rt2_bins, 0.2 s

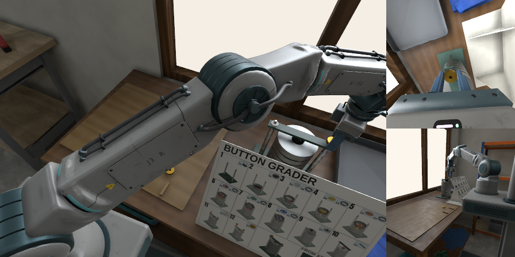R 540 -508 244, 0 0 -100, -95 30 0, 30. Base. Camera 59 -264 753, 59 21 -78, 35 -94 2

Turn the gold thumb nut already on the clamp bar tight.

0 128 128 128 127 127 48 255 128 128 128
